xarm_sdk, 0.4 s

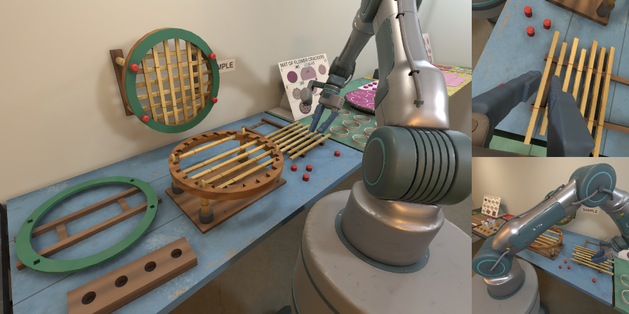R 479 -302 89, -10 49 -86, 98 19 -1, 18. Base. Camera -91 427 516, 71 -45 -54, -53 -85 0
arm.set_servo_cartesian([478.9, -301.7, 88.6, -179.6, -30.3, 100.6])
arm.set_gripper_position(167)
base.move(0.0, 0.0, 0.0)

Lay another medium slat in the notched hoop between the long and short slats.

arm.set_servo_cartesian([477.3, -293.0, 52.0, -179.5, -30.4, 100.0])
base.move(0.1, -0.1, 0.0)
